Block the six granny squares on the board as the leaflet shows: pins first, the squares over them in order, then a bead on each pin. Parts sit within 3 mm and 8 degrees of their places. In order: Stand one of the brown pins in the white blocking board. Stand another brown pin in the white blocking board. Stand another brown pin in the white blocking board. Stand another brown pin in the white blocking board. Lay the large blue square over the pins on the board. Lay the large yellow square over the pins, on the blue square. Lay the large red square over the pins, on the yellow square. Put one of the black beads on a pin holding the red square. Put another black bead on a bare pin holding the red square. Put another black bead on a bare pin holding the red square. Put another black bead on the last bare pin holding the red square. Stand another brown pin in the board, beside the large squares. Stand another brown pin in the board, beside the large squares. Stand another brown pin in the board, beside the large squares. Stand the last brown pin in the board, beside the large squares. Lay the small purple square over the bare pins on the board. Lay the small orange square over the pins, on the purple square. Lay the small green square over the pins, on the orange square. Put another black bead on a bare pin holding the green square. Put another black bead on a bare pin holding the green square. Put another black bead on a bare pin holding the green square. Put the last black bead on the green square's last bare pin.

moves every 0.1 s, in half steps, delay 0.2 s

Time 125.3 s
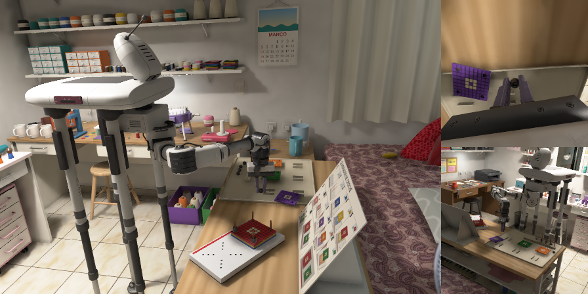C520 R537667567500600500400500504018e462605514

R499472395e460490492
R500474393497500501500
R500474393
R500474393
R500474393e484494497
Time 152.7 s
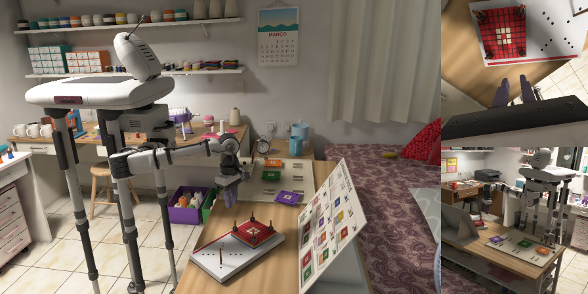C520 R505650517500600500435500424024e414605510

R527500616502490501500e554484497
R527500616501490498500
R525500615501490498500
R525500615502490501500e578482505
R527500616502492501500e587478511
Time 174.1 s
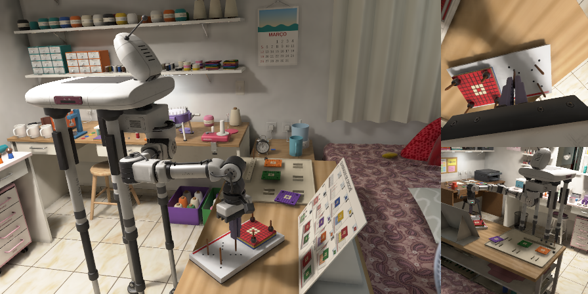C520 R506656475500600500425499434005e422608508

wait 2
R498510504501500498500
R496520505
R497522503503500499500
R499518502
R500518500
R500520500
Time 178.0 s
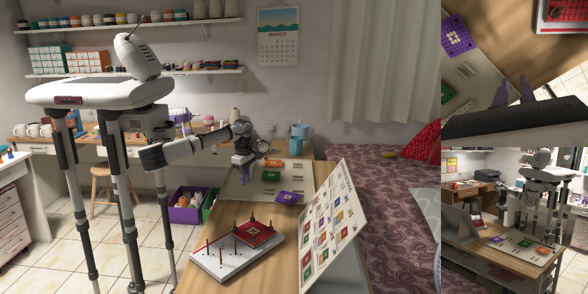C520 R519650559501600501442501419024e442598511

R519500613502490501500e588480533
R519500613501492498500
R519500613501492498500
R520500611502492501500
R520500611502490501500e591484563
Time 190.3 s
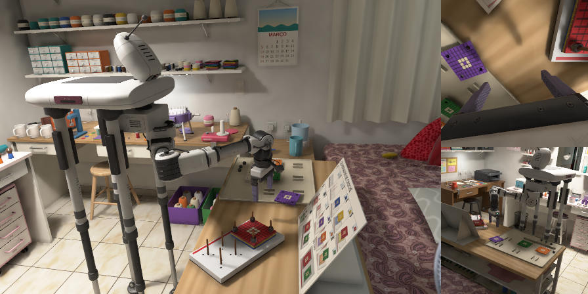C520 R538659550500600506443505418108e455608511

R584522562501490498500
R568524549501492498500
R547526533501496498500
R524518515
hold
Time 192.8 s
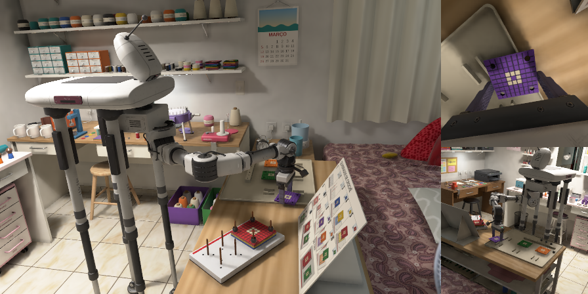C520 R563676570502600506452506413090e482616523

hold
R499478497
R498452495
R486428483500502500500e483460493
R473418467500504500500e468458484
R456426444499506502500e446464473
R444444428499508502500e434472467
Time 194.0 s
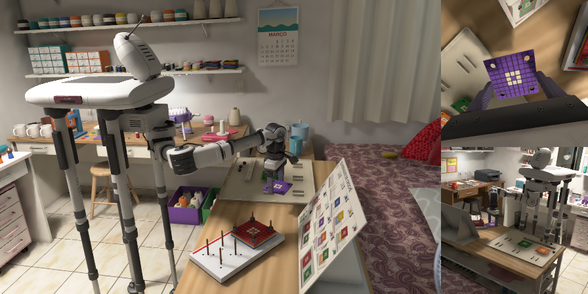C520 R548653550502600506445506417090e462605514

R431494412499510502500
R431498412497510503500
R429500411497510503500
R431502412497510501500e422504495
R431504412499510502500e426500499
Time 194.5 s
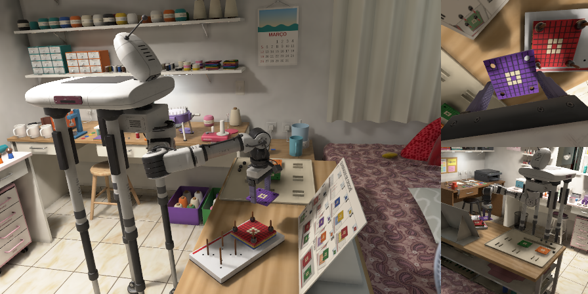C520 R530651526502600504438504421090e440605509

R431504412499508502500e432504501
R430504409497508501500e438504504
R430504409497510501500
R431504412497510501500
R432508414497510501500
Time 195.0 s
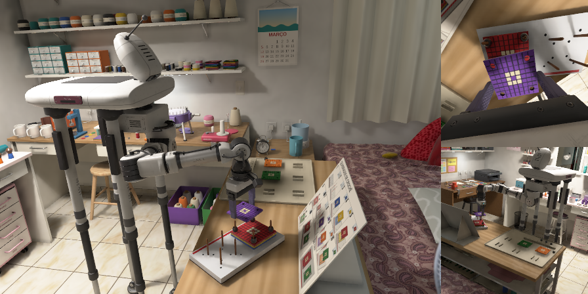C520 R512651503501600502432502427090e421606509

R434510415497510501500e460504507
R447514432e469502506
R462516451497504501500
R482514477
R494504493
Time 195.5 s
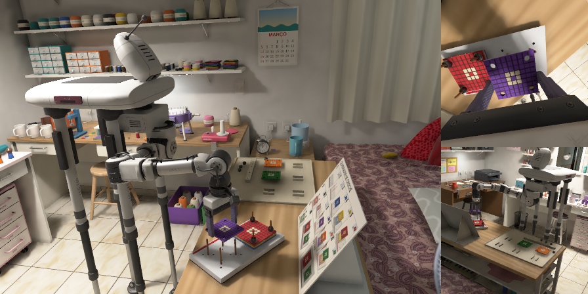C520 R495654481501600501426501433090e410608510

hold
hold
hold
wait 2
R502510501
R504520502
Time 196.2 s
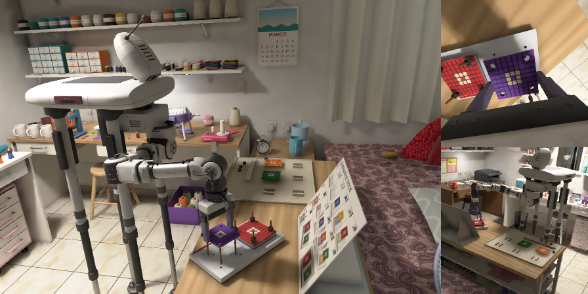C520 R493655478500600500426500433090e408609511

R502524501
R500524500
R500532500
R500540500
R500548500e498516499
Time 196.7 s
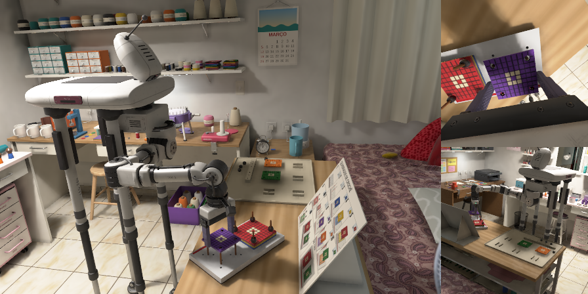C520 R493660478500600500426500433090e408612510

R500550500
R500544500
R500532500
R500516500
hold
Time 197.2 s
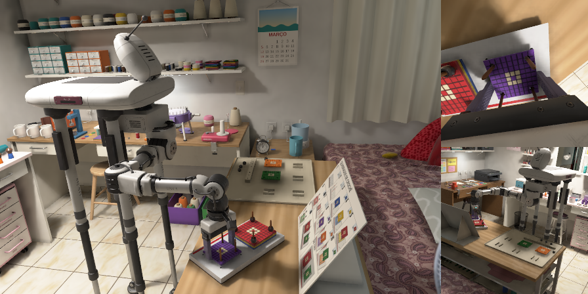C520 R493672478500600500426500433090e408617510

hold
hold
hold
hold
R500500500500500500514
R500500500500500500512
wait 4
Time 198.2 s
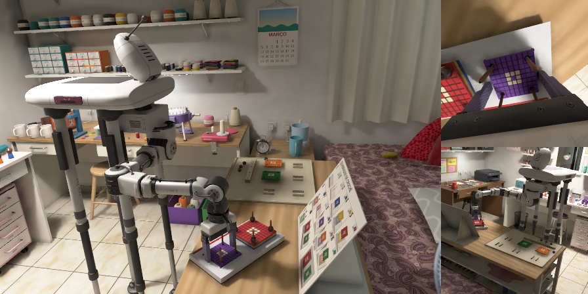C520 R493674478500600500425500433102e408618510

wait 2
R500476500
R500450500
R501430503e506460501
R503426508500500500506
R514428534500498500500
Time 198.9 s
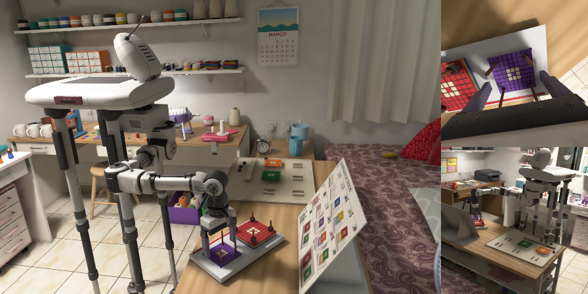C520 R493667478500600500425500433102e408616510

R526434566500494500500
R535452591500490500500e517468501
R541472602502490501500e522476499
R541490607502490501500e528486497
R541500607500490500500e528496495
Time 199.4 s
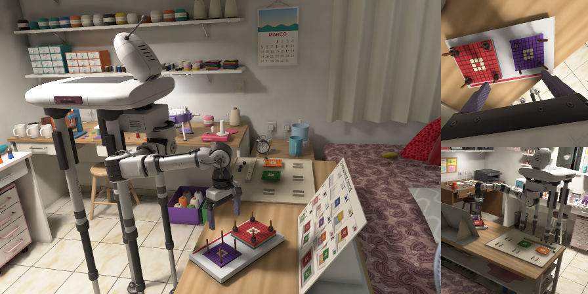C520 R499651493501600500429500430108e410607511

R542506609500490500500e537496494
R542508609503490499500e546498494
R543508608503488499500e553498494
R541508607500488500500e556492496
R541510607500490500500e566492498
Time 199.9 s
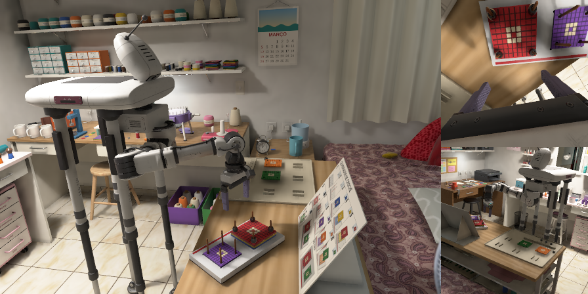C520 R510651521500600500436500423108e419605509

R543510608501490498500e572494500
R543510608503490499500e581496504
R541508609502490501500e586494508
R542508609500490500500e591490515
R543510608501488498500e592492520
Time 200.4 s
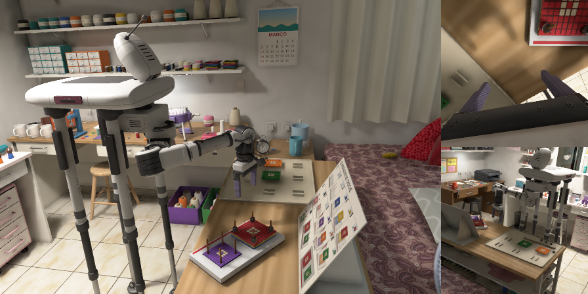C520 R520653550500600500443500418108e437603509

R541510607501488498500e592496524
R541508607501490498500e597496533
R542508609500490500500e600494541
R543508608502490501500e599494549
R543508608503488499500e593498553
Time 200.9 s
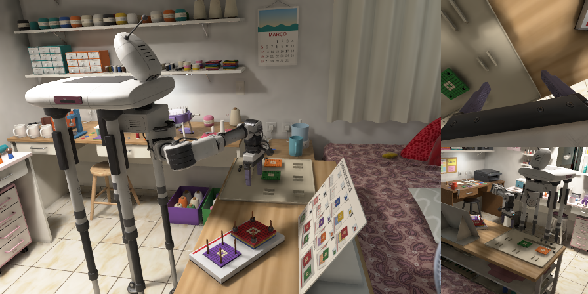C520 R531656579501600499451500413108e462601515

R541510607501488498500e591498561
R541510607500490500500e590500569
R543508608500490500500e586502574
R543508608501490498500e581504580
R541508609501490498500e575506584
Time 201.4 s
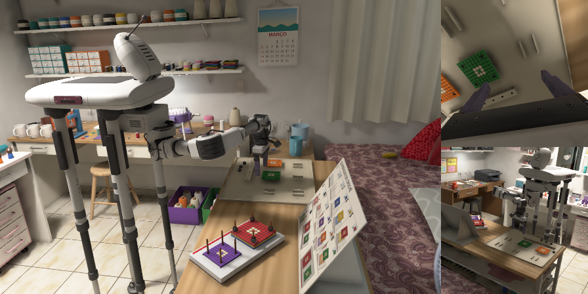C520 R542658607500600500460500408108e488599531

R541510609501490498500e567506587
R543510608501488498500e561508591
R541510607501488498500e557514596
R541510607501490498500e551514600
R541514607501490498500e542512601
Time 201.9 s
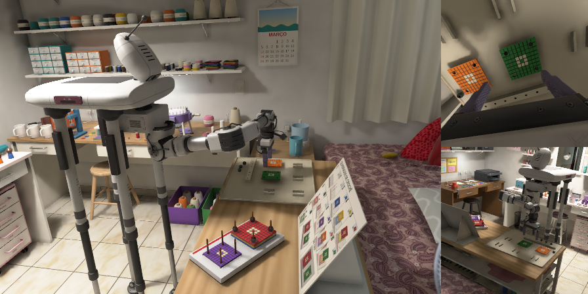C520 R553661636500600500470500405108e507601554

R541518602501490498500e534514599
R533522581501492498500
R524522556500494500500
R512514527
R505506509
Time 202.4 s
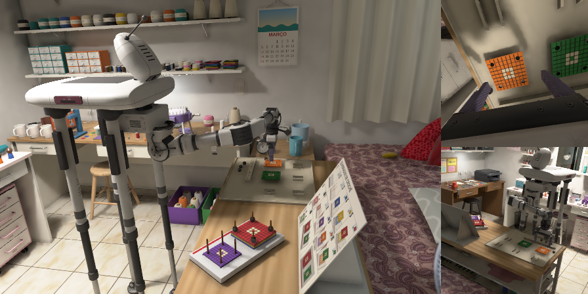C520 R562665661501600500478500403108e518605580

hold
R500500500
hold
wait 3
R500520500502500501494
R500540500504498502500
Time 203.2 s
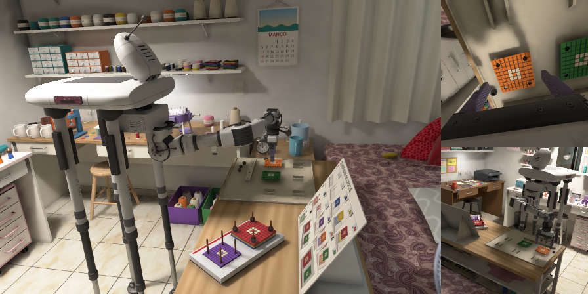C520 R563666663501600500478500402108e519607584

R501546498
R501534498500500500504
R498520499e500500500
Re500496500
hold
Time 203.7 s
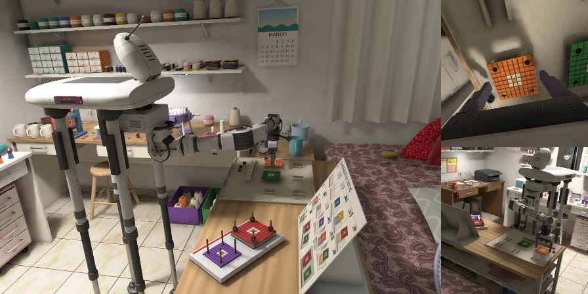C520 R563674663500600501479501402102e519612583

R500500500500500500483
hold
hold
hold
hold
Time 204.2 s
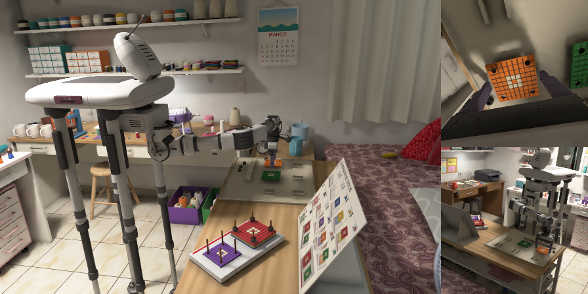C520 R563675663500600501479501402095e519611583

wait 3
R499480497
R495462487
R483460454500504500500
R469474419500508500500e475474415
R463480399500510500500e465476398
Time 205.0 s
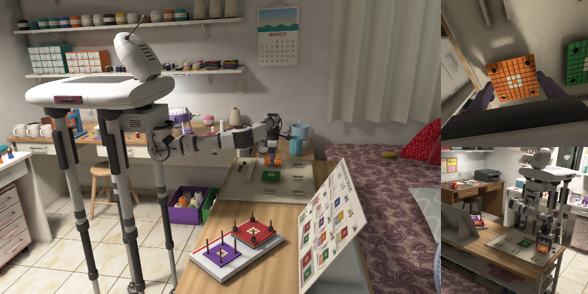C520 R563671662500600501479501402090e519609582

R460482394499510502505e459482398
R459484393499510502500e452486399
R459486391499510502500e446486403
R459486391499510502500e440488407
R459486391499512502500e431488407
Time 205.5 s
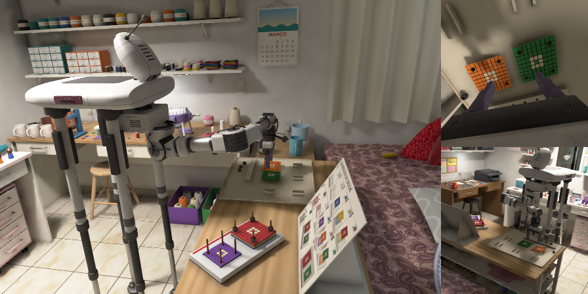C520 R554665637501600501471501404085e509604557

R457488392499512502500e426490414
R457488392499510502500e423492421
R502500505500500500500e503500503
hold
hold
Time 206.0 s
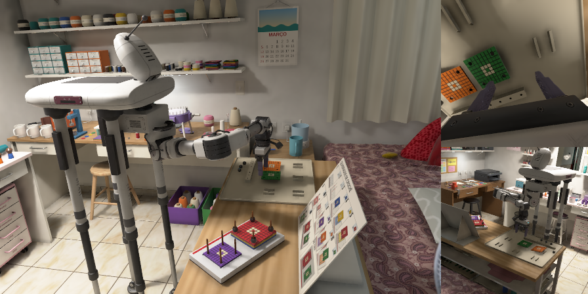C520 R543662609501600501462501408085e491601533

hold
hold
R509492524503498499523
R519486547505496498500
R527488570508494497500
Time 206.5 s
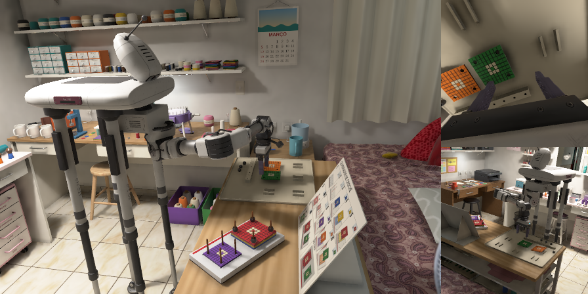C520 R545662615501600501463501407085e495602538

R533498586508492497500e546508556
R536506594510492496500e547510563
R535510596510492496500e544514565
R534514593510492496500e539518562
R532518588510492496500
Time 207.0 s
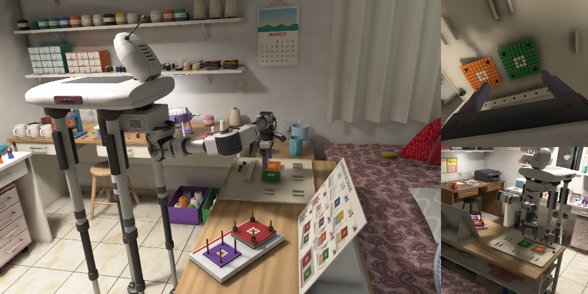C520 R552661634503600508468508405108e505603550

R526524566508494497500
R518524540
R507516518503498497500
hold
R500500500501500498500
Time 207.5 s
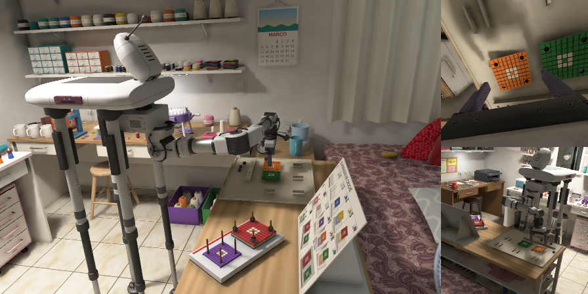C520 R559666653504599515474515405108e513609564

hold
hold
hold
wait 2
R501520503503498503494
R502538505507498505500
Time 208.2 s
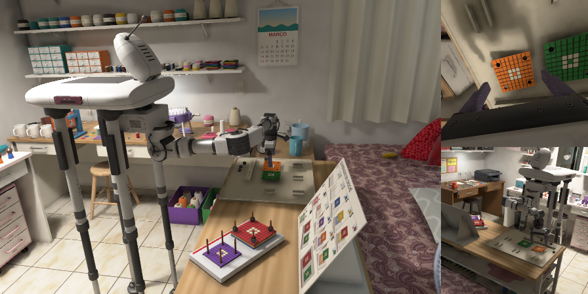C520 R560667654505599516475517405108e514609564

R502544505507498503500e502526496
R500534504504498502504
R499520502500500500500
hold
hold
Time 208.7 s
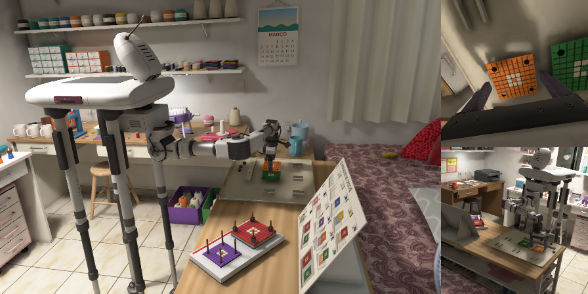C520 R560675655502598519476519405102e514614564

R500500500500500500478
hold
hold
hold
hold
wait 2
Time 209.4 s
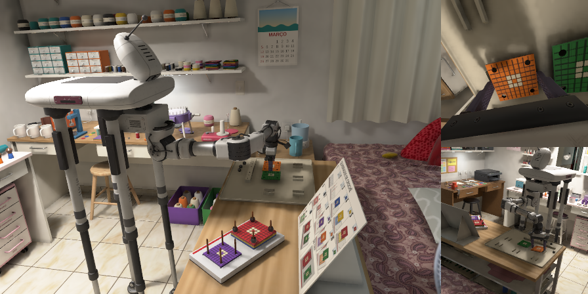C520 R560675655503598519475519405090e514615564

hold
R499478497
R497456488
R486444461500504500500
R473448430497506501500e469470441
R467460410497508501500e456470425
